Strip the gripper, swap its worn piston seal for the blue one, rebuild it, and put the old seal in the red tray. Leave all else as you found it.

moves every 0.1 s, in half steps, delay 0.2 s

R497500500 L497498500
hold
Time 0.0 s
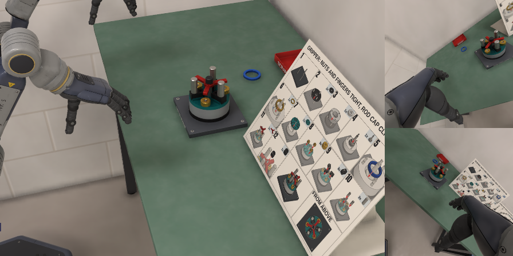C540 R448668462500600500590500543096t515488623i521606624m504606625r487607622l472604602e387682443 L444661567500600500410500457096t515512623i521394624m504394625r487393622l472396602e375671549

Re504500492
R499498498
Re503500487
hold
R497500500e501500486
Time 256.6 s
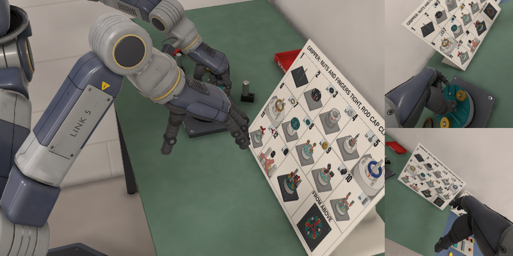C540 R503635406500600500596500528096t515488623i521606624m504606625r487607622l472604602e436635358 L510695522503600499403503523025t513480624i515424625m506456574r490459566l479461560e426643582

hold
L499500498
hold
hold
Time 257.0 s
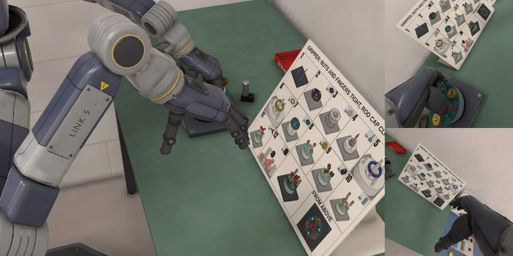C540 R503635406500600500596500528096t515488623i521606624m504606625r487607622l472604602e436635358 L506695517500600500403500523028t515483624i515424625m506456574r490459566l479461560e426644582

hold
L507498499499500496500
L519496498498500494500
L524494504
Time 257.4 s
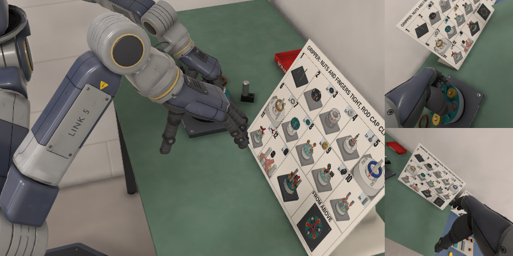C540 R503634406500600500596500528096t515488623i521606624m504606625r487607622l472604602e436635358 L506695517501600500403501524028t515483624i515424625m506456574r490459566l479461560e426644582

L526494512
L526496510t500498500
L525498505t500496500
L517500514t501493500
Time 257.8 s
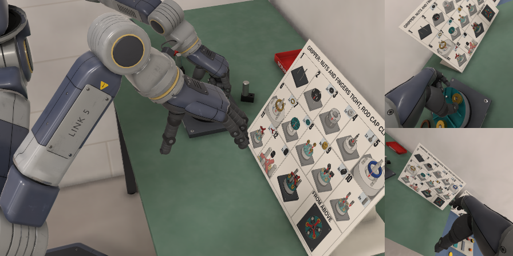C540 R503634406500600500596500528096t515488623i521606624m504606625r487607622l472604602e436635358 L512694518503600499403503523032t515487624i515424625m506456574r490459566l479461560e428643581

L506502523t501491500
L478500518t501495500e477500516
L453500503t501500500e468504518
L450502484501500502500t500502500
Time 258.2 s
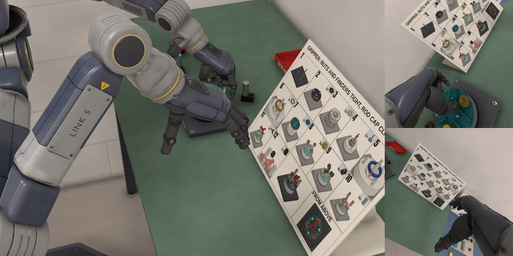C540 R503635406500600500596500528096t515488623i521606624m504606625r487607622l472604602e436635358 L515694521503600499403503524027t515482624i515424625m506456574r490459566l479461560e429642581

L463504471502500506500
L482504478
L496502493
hold
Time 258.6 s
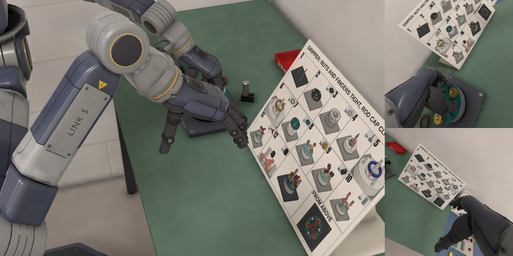C540 R503634406500600500596500528096t515488623i521606624m504606625r487607622l472604602e436635358 L506695518501600500403501524027t515482624i515424625m506456574r490459566l479461560e426644582

hold
L496498501t500496500i500504500
Lt500495500i500505500
hold
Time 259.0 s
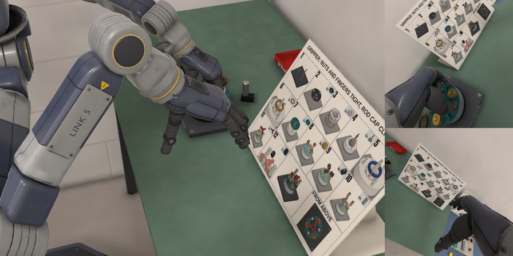C540 R503635406500600500596500528096t515488623i521606624m504606625r487607622l472604602e436635358 L506695517500600500403500524027t515482624i515424625m506456574r490459566l479461560e426644582

Lt500498500
Lt500493499i501507499m500500498r500500499l500500498
Lt500499500i500502500m499500500r500501500l500500499
L498498501500496500500t500492499i501508499m500500498r500500499l500499499
L497500500500468500500t499502501i499498501m500500501r500500501l500500501
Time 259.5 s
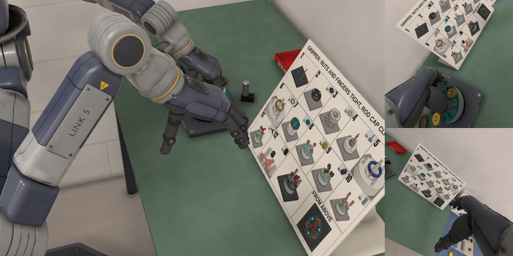C540 R503635406500600500596500528096t515488623i521606624m504606625r487607622l472604602e436635358 L506695517500600500403500524019t515477624i515429625m506456574r490459566l479461560e426644582

L497502500500442500500t500502500e515532467
L497502500500456500500i499496500
Lt500502500
L497498503500498500500
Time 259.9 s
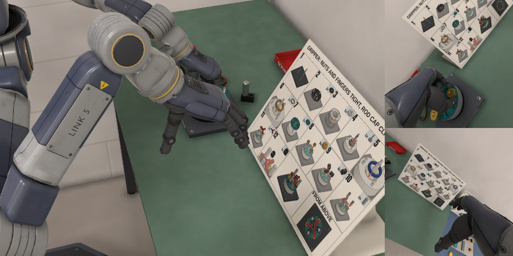C540 R503635406500600500596500528096t515488623i521606624m504606625r487607622l472604602e436635358 L506696517500600500400500501016t515475624i515431626m506457574r490460566l478461559e428648578

Lt500496500i500504500
Lt500495500
Lt500495500
Lt500496500i500505500
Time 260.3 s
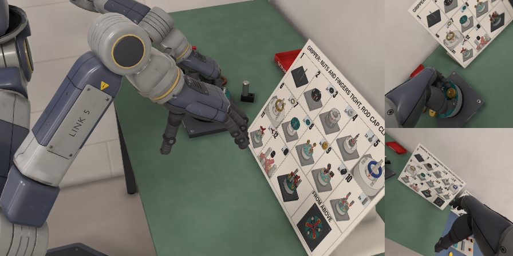C540 R503635406500600500596500528096t515488623i521606624m504606625r487607622l472604602e436635358 L506696517500600500400500494018t515476624i515430625m506456574r490460566l478461560e428649577

Lt500496500i500499500
Lt500496500i500499500
Lt500498499i501505499
L498500501t500492497i501512497m500500498r500500498l501499498
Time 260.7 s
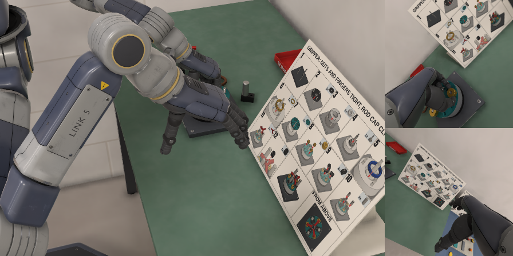C540 R503635406500600500596500528096t515488623i521606624m504606625r487607622l472604602e436635358 L506695517500600500400500494011t515470625i515432626m506456574r490460566l478461560e428649577

Lt501486495i502518495m500500497r500500497
Lt501484495i502518495m500500497l501499497
Li503516495m500500497r500500497
Lm500500497r500500497l500500498
Lm500500497r500500497l500500498
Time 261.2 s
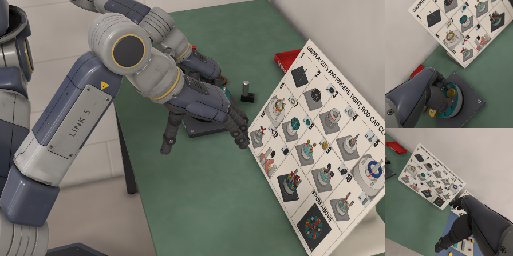C540 R503635406500600500596500528096t515488623i521606624m504606625r487607622l472604602e436635358 L506696517500600500400500494009t515470624i515435625m506456571r490460564l479460558e428649577

Lm500500497r500500497l500500498
hold
L497500500500504500500m500500497r500499497l500499498
L497500500500524500500
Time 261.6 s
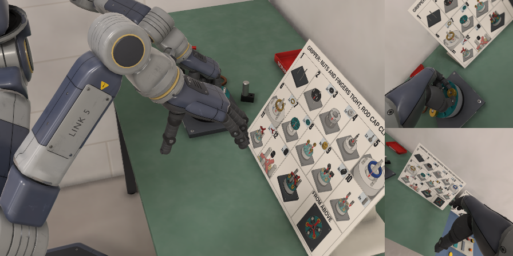C540 R503635406500600500596500528096t515488623i521606624m504606625r487607622l472604602e436635358 L506696517500600500400500494009t515470624i516435625m506456568r490460560l479460555e428649577

L496500501500548500500t502484495m500500497r500499497l500499498
L496498501500558500500e491462533
L496498501499560498500
L497500500499560498500m500499499r499499499l500499499
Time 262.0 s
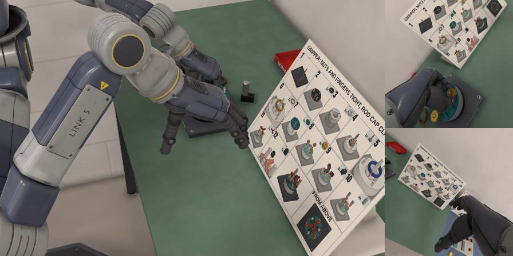C540 R503635406500600500596500528096t515488623i521606624m504606625r487607622l472604602e436635358 L506696517500600500402500518009t515469624i516435625m507456564r490459557l479459552e427646580

L497500500500556500500
L498498501500534500500
hold
L497498500499502498500
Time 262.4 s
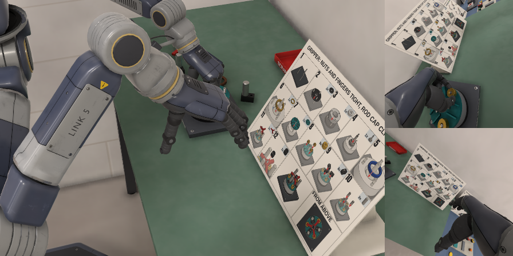C540 R503634406500600500596500528096t515488623i521606624m504606625r487607622l472604602e436635358 L506696518500600501416500554009t515469624i516435625m507455563r490458556l478458551e427638585

hold
hold
Lt502489497i502512497r500499500
Lt500496499i500504499
Lt500501500i500499500r500501500
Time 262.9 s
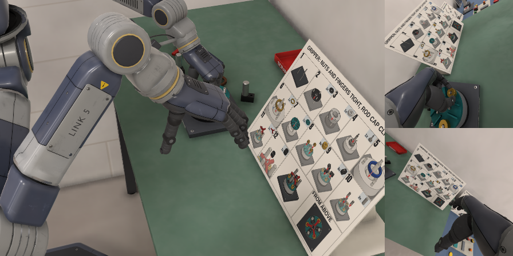C540 R503635406500600500596500528096t515488623i521606624m504606625r487607622l472604602e436635358 L506696517500600500419500558010t515470624i515434625m507455563r490457556l478458551e427637585

Lt500502500i500498500r500501500
Lt500503500i500497500
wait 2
Lt500502500m500501504r500501502l500500502
L498500501500496500500t500502500m500500506r500501506l501502505
L497500503500476500500m500500506l500502503
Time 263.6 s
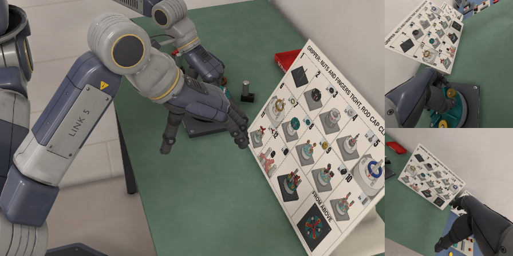C540 R503635406500600500596500528096t515488623i521606624m504606625r487607622l472604602e436635358 L506696517500600500419500558015t515473624i515431625m507455563r490458556l478458551e427637585

L496500501501454502500t501502500m500500506l501502505
L497498500500442500500m500501504r500500502l501502503e502526483
L499498498499440498500t500501501m500501503r500500502
L499498498500440500500m500500502r500500502l500500502
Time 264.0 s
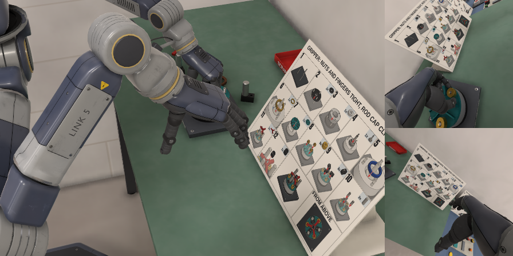C540 R503635406500600500596500528096t515488623i521606624m504606625r487607622l472604602e436635358 L506696518499600500410499543017t515475624i515431625m507456570r490459562l478460555e426640584

L497500500500444500500r500500502
L498500501500464500500m500500502r500500502e515514480
hold
L498498501
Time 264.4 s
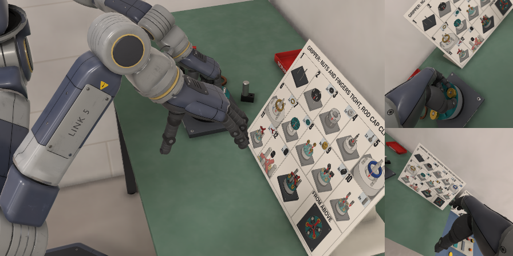C540 R503634406500600500596500528096t515488623i521606624m504606625r487607622l472604602e436635358 L506696517500600500400500505017t515476625i515431625m507457573r490460564l479461558e428647578

Lt500494500i500504500
Li500505500
Lt500494500
Lt500495500i499500500
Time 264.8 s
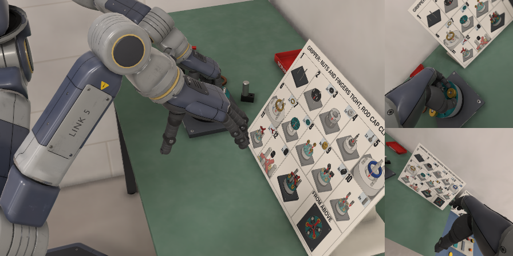C540 R503635406500600500596500528096t515488623i521606624m504606625r487607622l472604602e436635358 L506696517500600500400500494016t515475625i515431625m507457574r490460566l478461559e429647578

Lt500496499i500504499
Lt501490497i501511497m500500498r500500498l501500499
Lt502484495i503517495m500500497r500500497l501500497
Lt502483494i503518494m500500497
L498500501500504500500t501483494m500500497r500500497
L497500500500526500500m500500497r500500497l500500498
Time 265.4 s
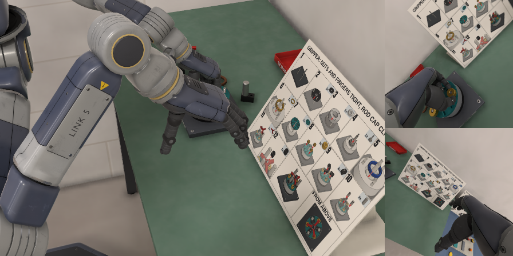C540 R503635406500600500596500528096t515488623i521606624m504606625r487607622l472604602e436635358 L506696517500600500400500494009t515469625i515434625m507457573r490460564l479461558e429647578

L497498500500548500500m500500497l500500498
L497498500499558498500m500500497r500500497l500499498
L496498501499560498500e497458528
L496498501500560500500i503517495m500500497r500499497l500499498
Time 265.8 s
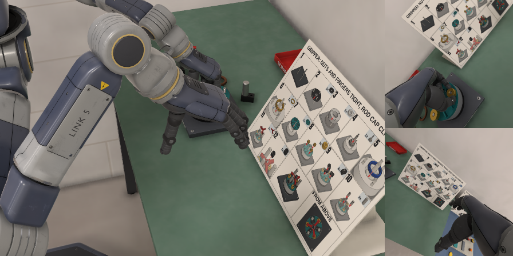C540 R503635406500600500596500528096t515488623i521606624m504606625r487607622l472604602e436635358 L506696517499600500400499508008t515469624i515435625m507457570r490460561l479461556e428645580

L497498500500556500500
L497498500499534498500m500500497l500499498
L497498500
Lm500499498r500499499l500499498
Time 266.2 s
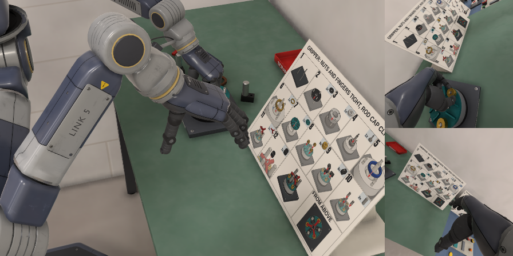C540 R503635406500600500596500528096t515488623i521606624m504606625r487607622l472604602e436635358 L506696517499600500416499554008t516469624i515435625m507457566r490459558l478459553e428636585

hold
Lt500487496i502513496l500500499
Lt500496499i501505499l500500501
Lt500501500i500499500m500501501r500501501
Lt500502500i500498500
Lt500503500i500497500
Lt500503500i500497500
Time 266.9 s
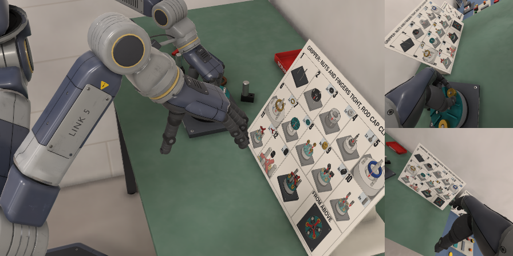C540 R503635406500600500596500528096t515488623i521606624m504606625r487607622l472604602e436635358 L506696517500600500419500558011t516471624i515433625m507456564r490459557l478458552e428636586

hold
Lt500503500i500499500m500500504r500500502l501502502
L498500501500496500500t499502500m500500506r500501506l500501503
L498500501500476500500t499502500m499500506l501502505
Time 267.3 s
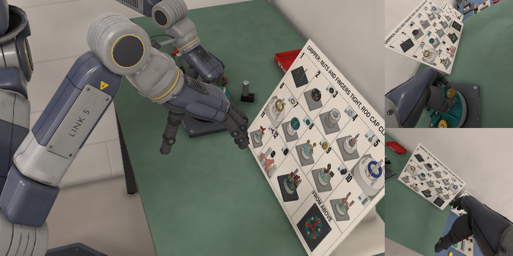C540 R503635406500600500596500528096t515488623i521606624m504606625r487607622l472604602e436635358 L506696517500600500419500558015t516474624i515430625m507457564r490459557l478458552e428636586

L497500500501454502500m499500506r499500505l501501505
L497498500500442500500r499500503l501501504
L497498500499440498500r500500502l500500502e505532478
L498498501500440500500m500499502l500500501
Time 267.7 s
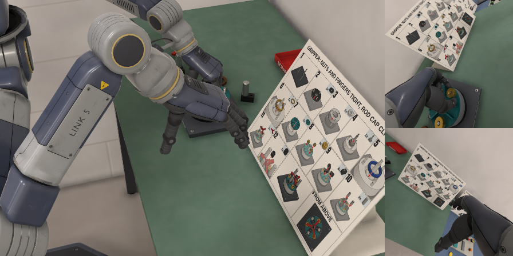C540 R503635406500600500596500528096t515488623i521606624m504606625r487607622l472604602e436635358 L506696517499600500410499543017t515475624i515430625m506457571r490460563l479461557e427638585

L498498501500444500500r500500501l500500501
L497498500500466500500
L497500500502488499500
hold
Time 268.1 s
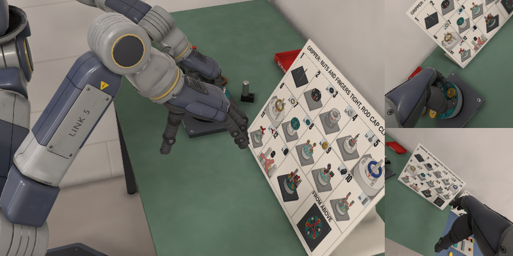C540 R503635406500600500596500528096t515488623i521606624m504606625r487607622l472604602e436635358 L506696517500600499400500497018t515476624i515430625m506456574r490460566l478461559e429646579

Lt500496500i500504500
Lt500495500i500505500
Li500505500
Lt500496500i500501500
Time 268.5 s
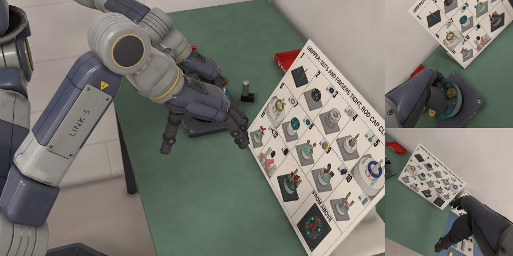C540 R503635406500600500596500528096t515488623i521606624m504606625r487607622l472604602e436635358 L506696517501600500400501494017t515475624i515430625m506456574r490460566l478461559e429647578

Lt500496500
Lt500501500i500502500
Lt500495498i501509498m500500499r500500499
Lt501489497i502515496m500500497r500500497l501500497
L498498501498504501500t501484495i502519494
L497498500498526501500m500500497r500500497
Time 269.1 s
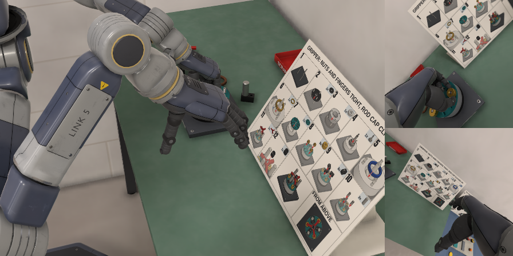C540 R503635406500600500596500528096t515488623i521606624m504606625r487607622l472604602e436635358 L506696517501600500400501495011t515471624i515433626m506456574r490460566l478461559e429647578

L497498500500548500500t501484495m500500497r500500497l501499497e492468528
L496498501502558499500m500500497
L496498501500560500500m500500497r500500497
L497500503500560500500t498485495m500500497r500499497l500500498
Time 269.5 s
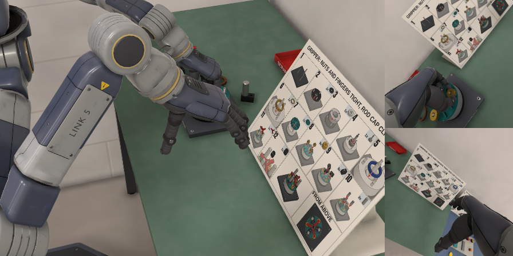C540 R503635406500600500596500528096t515488623i521606624m504606625r487607622l472604602e436635358 L506696517500600500401500513009t517469624i515435625m506456570r490460562l479461556e428643581

L498498504499556498500
L500498503499534498500i503517495m500500497r500499497l500500498
hold
L500498503t495486496m500500497r500499498l500499498
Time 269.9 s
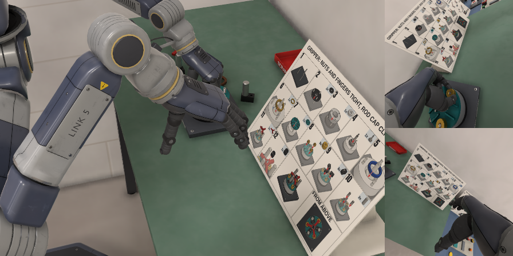C540 R503635406500600500596500528096t515488623i521606624m504606625r487607622l472604602e436635358 L506696517500600500416500554008t519468624i515435625m506456567r490460559l479460553e428635586

hold
Lt495489497i502513496
L498500504500502500500t499496499i501504499m500500501l500500501
Lt500501500i500499500r500501501l500501501
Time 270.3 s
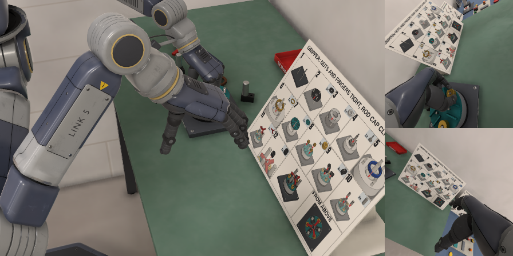C540 R503635406500600500596500528096t515488623i521606624m504606625r487607622l472604602e436635358 L506696517500600500419500558008t519469624i515436625m506456564r490459557l478459551e428635586

Lt500502500i500498500
Lt499503500i500497500
L498498501t499504500i500497500
Li500497500
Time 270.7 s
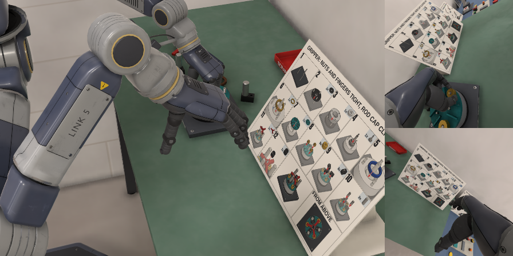C540 R503635406500600500596500528096t515488623i521606624m504606625r487607622l472604602e436635358 L506696517500600500419500559010t520470624i515434626m506456565r490459557l478460552e428635586

Lt499502500m500500502r500500502l501500502
Lt497502500m500501505r500501503
Lm500501507r500499505l501501505
Lt497502500m500500506r500500504l500501504
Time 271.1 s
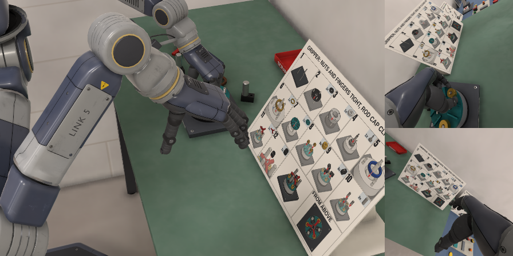C540 R503635406500600500596500528096t515488623i521606624m504606625r487607622l472604602e436635358 L506696517500600500419500559016t519474624i515430626m506456565r490460558l478460552e428635586

Lm500500505l500500503
Lt498501500m500500502r500500502l500500502
Lm500500502r499500503l500500502
hold
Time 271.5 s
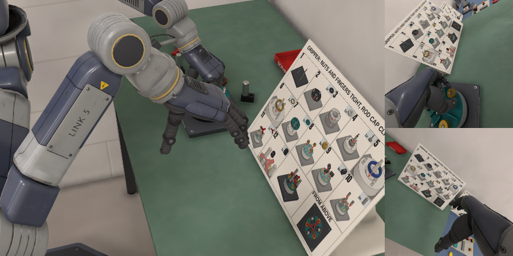C540 R503635406500600500596500528096t515488623i521606624m504606625r487607622l472604602e436635358 L506696517500600500419500559017t516475624i515430626m507457572r491460563l478461557e428635586

L498498501
L498484501r500500501e504486505
L497464505t500503500i500499500e504476507
L498450525e493472516
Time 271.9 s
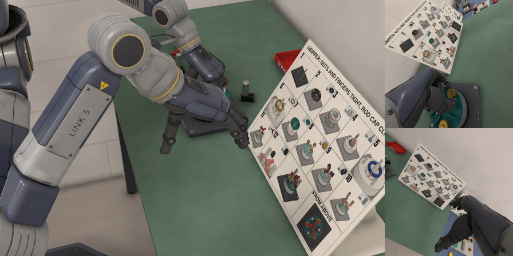C540 R503635406500600500596500528096t515488623i521606624m504606625r487607622l472604602e436635358 L506695517500600500419500559017t515475624i515430626m507457574r490460566l478461559e428635586

L501444551500502500500
L503454576500504500500
L505472591500506500500
L505504597500506500500e463508515
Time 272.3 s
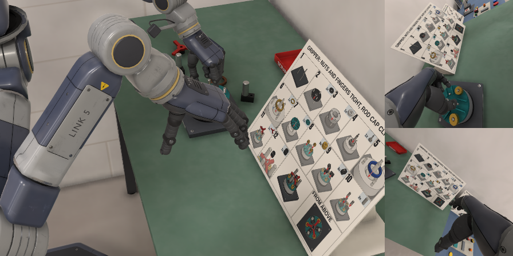C540 R503635406500600500596500528096t515488623i521606624m504606625r487607622l472604602e436635358 L506686523500600500419500559020t515478624i515429626m507457574r490460566l478461559e426629589

L504532596498506501500e468518508
L505546594500506500500e474528500
L505550591500506500500e483530496
L504550590500506500500e489528493
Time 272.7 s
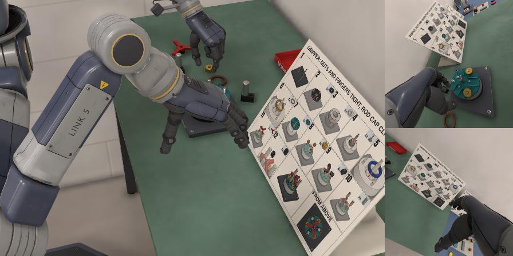C540 R503634406500600500596500528096t515488623i521606624m504606625r487607622l472604602e436635358 L507686543500600500422500563021t515478624i515429626m507457574r490460566l478461559e418630593

L505550591502506499500e497526490
L505550591502506499500e507524486
L504548587502506499500e516520484
L501542574e521514485
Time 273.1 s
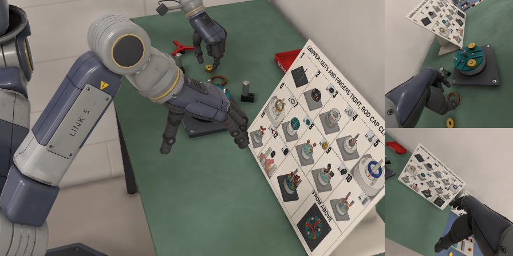C540 R503634406500600500596500528096t515488623i521606624m504606625r487607622l472604602e436635358 L509697563500600499425500566021t515478624i515429626m507457574r490460566l478461559e415636592

L502530556500504500500
L500516531
L499506511
L498500504
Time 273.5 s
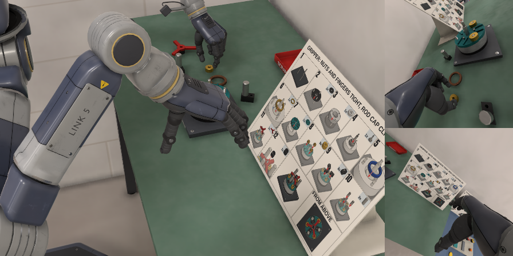C540 R503634406500600500596500528096t515488623i521606624m504606625r487607622l472604602e436635358 L510706580500600499427500569021t515478624i515429626m507457574r490460566l478461559e419639588

hold
hold
L498512501502500499500
L498524504
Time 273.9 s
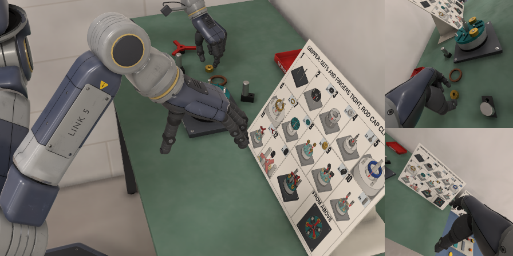C540 R503634406500600500596500528096t515488623i521606624m504606625r487607622l472604602e436635358 L510707581500600499428500569021t515478624i515429626m507457574r490460566l478461559e420640588

L497524503
L497516500
L497508500
hold
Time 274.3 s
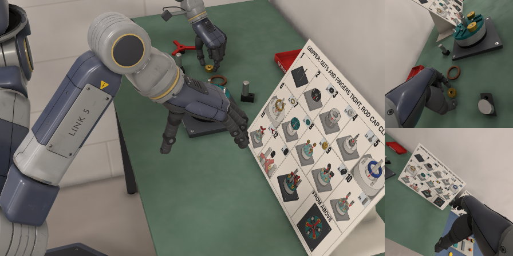C540 R503634406500600500596500528096t515488623i521606624m504606625r487607622l472604602e436635358 L510711582500600500428500569021t515478624i515429626m507457574r490460566l478461559e420641587

hold
Lt500496500i500505500
Lt500495500i500506500
hold
Lt500496500i500506499
